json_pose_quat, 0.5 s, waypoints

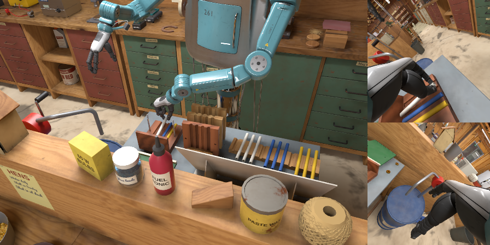R 441 -367 259, 0 0 -100, 100 0 0, 96, tips 15 -12 123, 21 106 124, 4 106 125. L 401 -85 60, -5 -1 -100, -28 96 1, 0, tips 16 -35 124, 16 -57 126, 7 -45 63. Base. Camera 1099 591 835, -59 -49 -64, -59 80 -6
{"right": {"position": [0.441, -0.367, 0.259], "rotation": [0.000, 0.707, 0.707, 0.000], "gripper": 0.096, "thumb": [0.015, -0.012, 0.123], "index": [0.021, 0.106, 0.124], "middle": [0.004, 0.106, 0.125]}, "left": {"position": [0.401, -0.085, 0.060], "rotation": [0.025, 0.141, -0.990, 0.000], "gripper": 0.000, "thumb": [0.016, -0.035, 0.124], "index": [0.016, -0.057, 0.126], "middle": [0.007, -0.045, 0.063]}, "base": [0.000, 0.000, 0.000]}

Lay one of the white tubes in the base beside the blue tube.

{"left": {"position": [0.404, -0.085, 0.046], "rotation": [0.028, 0.148, -0.989, 0.001], "thumb": [0.018, -0.047, 0.121], "index": [0.018, -0.045, 0.122], "middle": [0.007, -0.045, 0.062]}}
